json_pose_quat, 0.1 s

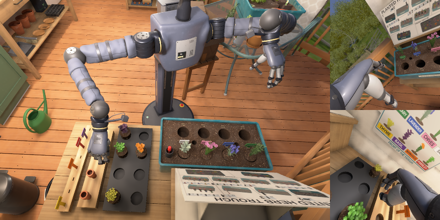R 472 -560 954, 14 -6 -99, 89 -43 15, 14, tips 15 33 124, 24 62 125, 6 61 125, -10 40 66, -22 39 59. L 484 169 1191, 0 0 -100, -100 0 0, 96, tips 15 12 123, 21 -106 124, 4 -106 125, -13 -107 122, -28 -104 102. Base. Camera 805 -456 1699, -51 26 -82, 41 91 4
{"right": {"position": [0.472, -0.560, 0.954], "rotation": [0.063, 0.846, 0.529, 0.041], "gripper": 0.014, "thumb": [0.015, 0.033, 0.124], "index": [0.024, 0.062, 0.125], "middle": [0.006, 0.061, 0.125], "ring": [-0.010, 0.040, 0.066], "little": [-0.022, 0.039, 0.059]}, "left": {"position": [0.484, 0.169, 1.191], "rotation": [0.000, 0.707, -0.707, 0.000], "gripper": 0.096, "thumb": [0.015, 0.012, 0.123], "index": [0.021, -0.106, 0.124], "middle": [0.004, -0.106, 0.125], "ring": [-0.013, -0.107, 0.122], "little": [-0.028, -0.104, 0.102]}, "base": [0.000, 0.000, 0.000]}

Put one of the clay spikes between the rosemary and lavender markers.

{"right": {"position": [0.480, -0.605, 0.947], "rotation": [0.072, 0.847, 0.527, 0.013], "ring": [-0.010, 0.040, 0.065], "little": [-0.021, 0.039, 0.058]}, "left": {"position": [0.485, 0.169, 1.191]}}
